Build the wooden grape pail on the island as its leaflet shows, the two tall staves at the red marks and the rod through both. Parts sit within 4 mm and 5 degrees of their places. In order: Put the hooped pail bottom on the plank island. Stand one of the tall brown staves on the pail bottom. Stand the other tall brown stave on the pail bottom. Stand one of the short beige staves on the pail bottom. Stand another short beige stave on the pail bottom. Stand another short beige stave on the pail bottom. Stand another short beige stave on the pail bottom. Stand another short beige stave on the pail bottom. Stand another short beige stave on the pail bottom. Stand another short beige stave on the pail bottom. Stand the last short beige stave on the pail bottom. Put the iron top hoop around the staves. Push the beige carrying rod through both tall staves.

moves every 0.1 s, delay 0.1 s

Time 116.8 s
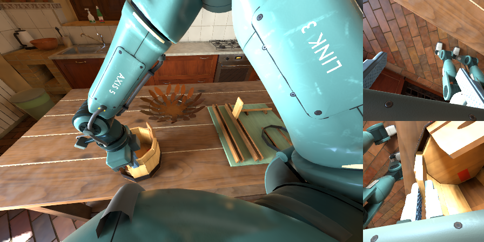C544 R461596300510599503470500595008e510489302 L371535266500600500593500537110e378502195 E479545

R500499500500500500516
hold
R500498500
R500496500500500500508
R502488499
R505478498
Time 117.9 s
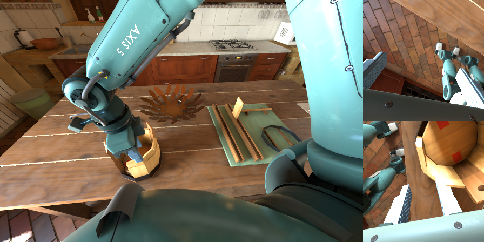C544 R472577304509600504467500594040e531478302 L371535266500600500593500537110e378502196 E479545

R549498538500483501500
R549502539500480501500
R549503538499479501500e564523526
R549504538499478501500e574540531
R549504540499478501500e575552526
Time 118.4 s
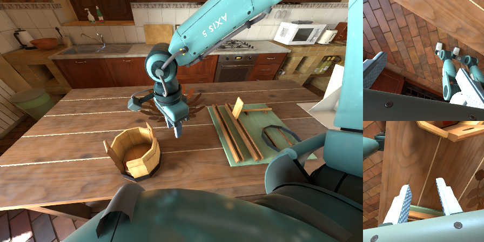C544 R499577324506600504438500578040e565487315 L371535266501600500593500537110e378502196 E479545

R549504541500478501500e570557516
R549503541500479501500e562554504
R550503540500479500500e550544494
R550504540499479500500e541538490
R550504540499479500500e532530488
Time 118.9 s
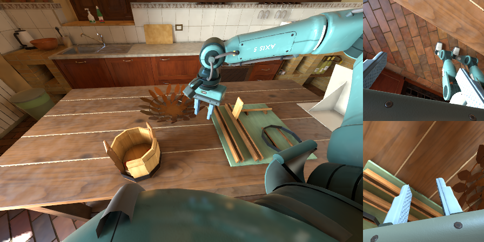C544 R526578345502600504412500547040e596513316 L371535266500600500593500537110e378502195 E479545

R550504540499478500500
R550503539499478500500
R550503540499479500500
R550503540500480500500
R549503539500482500500e502505500
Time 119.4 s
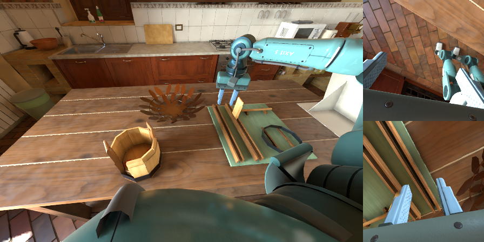C544 R550580364500600501401500513040e605521311 L371535266500600500593500537110e378502196 E479545

R548504538500487499500e497502504
R544504536500493499500e493500507
R534505528500497499500
R521505519
R510504510
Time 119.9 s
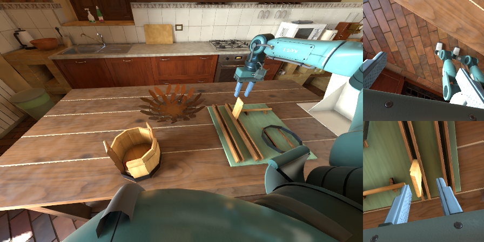C544 R574583382500600499400500492040e603523313 L371535266500600500593500537110e378502195 E479545

hold
R500500501501500500500
hold
R500501500500500500492
R499512501
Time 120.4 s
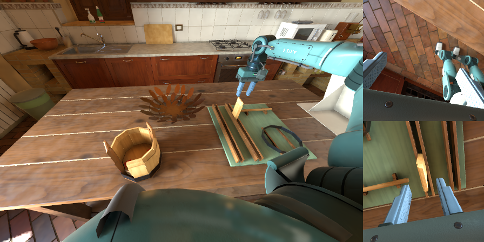C544 R577584384500600500400500492040e603524314 L371535266500600500593500537110e378502195 E479545

R499523501501499499487
R499527501
R500525500501500500474e501512502
R500515500
hold
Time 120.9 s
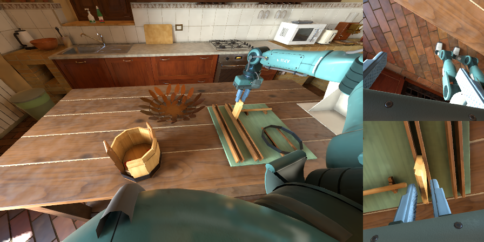C544 R577595384501600501400501491013e603528315 L371535266500600500593500537110e378502195 E479545

hold
R500498500
R500489500
R499477499
R496465497
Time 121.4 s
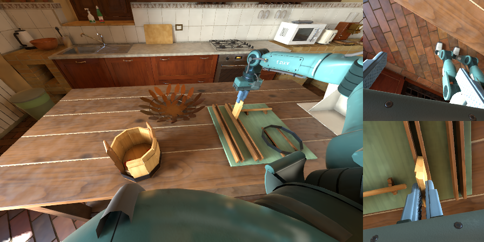C544 R577592385501600501400501491008e603527314 L371535266500600499593500537110e378502195 E479545

R491460492499499500500
R479468479499495500500
R467480466500490500500
R462490460500481500500
R462496460499472500500
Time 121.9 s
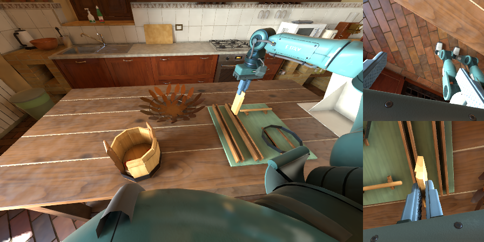C544 R566576374501600502402501480008e607524310 L371535266500600499593500537110e378502195 E479545

R465499465499467500500e502497497
R469500469499465500500e500496499
R471500471499465500500e499498501
R471500471500465500500e496496503
R472500472500465500500
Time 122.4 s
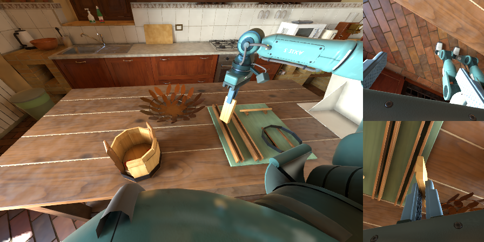C544 R550576358501600501427501431008e607523309 L371535266500600499593500537110e378502195 E479545

R472499472499465500500
R472499472499465500500
R472500472500465500500
R472500472500466500500
R472499472499466500500
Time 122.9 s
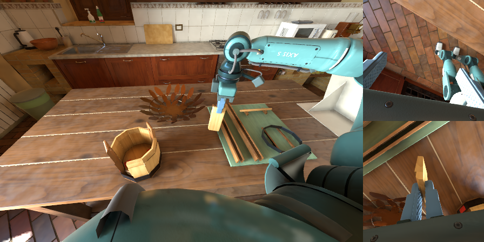C544 R533576341500600502492502400008e602520313 L371535266500600500593500537110e378502195 E479545

R472499472499465500500e484490511
R473499472499465500500e482488511
R473499472500466500500e479490512
R472500472500466500500e476490513
R472500472499466500500
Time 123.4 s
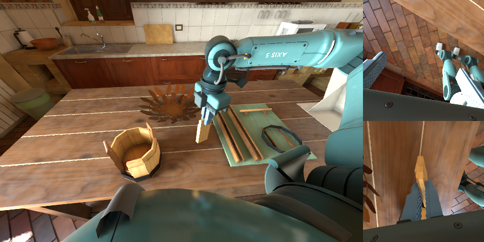C544 R519575327500600501549501413008e594516319 L371535266500600500593500537110e378502195 E479545

R472499473499465500500
R472499473500465500500
R472499473500466501500
R472499472499466500500e466493511
R472500472500465500500e461492509
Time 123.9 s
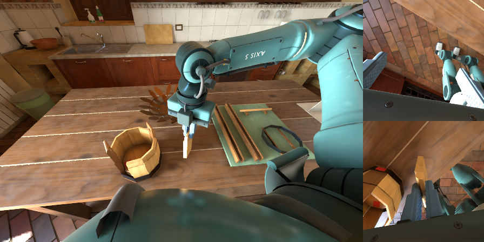C544 R502575311500600501595500467008e573511327 L371535266500600499593500537110e378502195 E479545

R471500473500466500500e460495508
R471499473499466500500e459498506
R471499474499465500500e459499504
R471499475500465500500
R471500474500466501500
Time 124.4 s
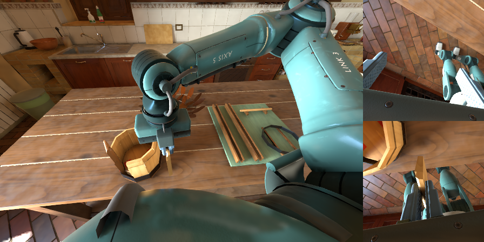C544 R488575297501600500597499526008e555509330 L371535266500600499593500537110e378502195 E479545

R470500475500466501500
R467500477500465500500
R463500481500465500500e456505492
R454502492500467500500e457507490
R447504504500471500500e459513490
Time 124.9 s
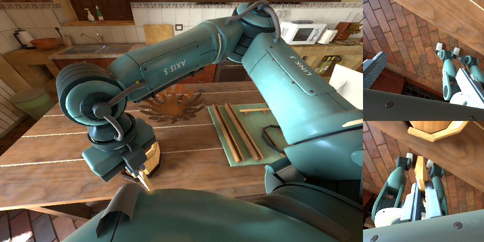C544 R470575285501600501560499580008e531511328 L371535266500600499593500537110e378502195 E479545

R450509518500480501500e468516492
R458513528500490501500e479515495
R476517526500496501500e491512499
R492518518e500511503
R500512510e503506503
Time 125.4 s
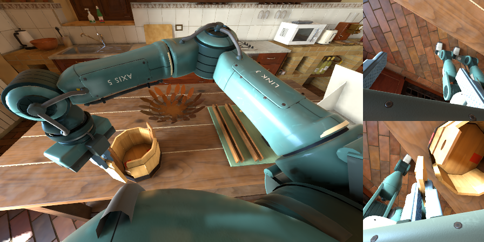C544 R447581294500600500531500595008e516520325 L371536266500600500593500537110e378502195 E479545

Re501502501
hold
hold
R503502505
R506504510499501499500
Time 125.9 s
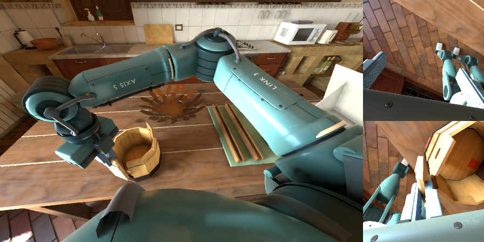C544 R448583296500600501532499595008e517521325 L371535266500600500593500537110e378502195 E479545

R507506511
R505507508
R502508504
R500509501
R500511500
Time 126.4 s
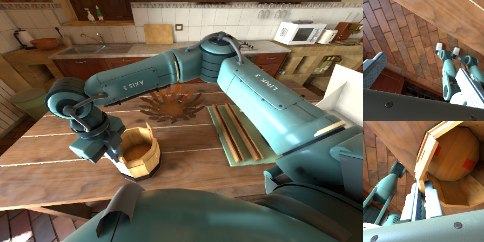C544 R450587300501600500533500595008e519523327 L371535266500600500593500537110e378502195 E479545

R500513500
R500515500
R500514500
R500511499
R500508499
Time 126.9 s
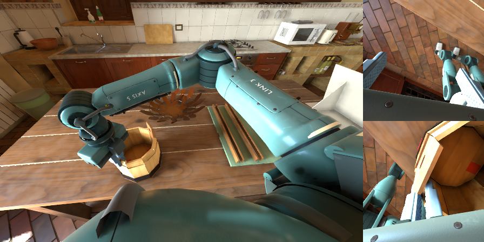C544 R450594300501600500533500595008e518527327 L371535266500600500593500537110e378502195 E479545

hold
R501501500499500500500
hold
hold
hold
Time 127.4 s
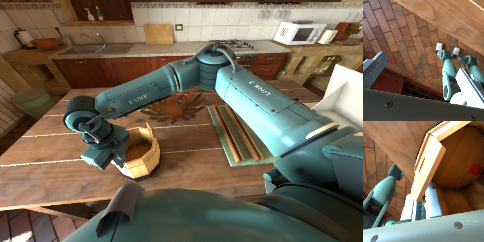C544 R450596300501600500532500595008e518528328 L371535266500600500593500537110e378502195 E479545

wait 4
R500499499500500500516
R500498499
R500497499
R500496500500500500505
R500488501
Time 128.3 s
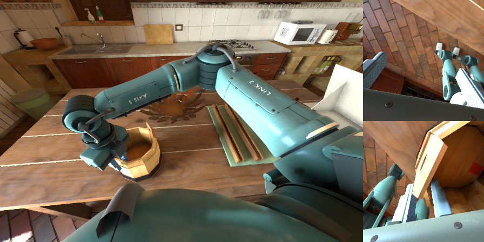C544 R450595299501600500532500595026e518527328 L371535266500600500593500537110e378502195 E479545

R502478501
R508471502
R517471504500500500510
R534483510500502499500
R549497514500505499500e547494513
